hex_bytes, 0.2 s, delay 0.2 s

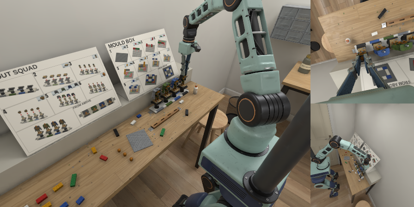R 184 477 944, -1 100 0, -70 -1 -71, 14. Base. Camera 635, 1 61 79, 100 -1 0

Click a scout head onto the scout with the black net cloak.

8028007FC800800800F23800800800
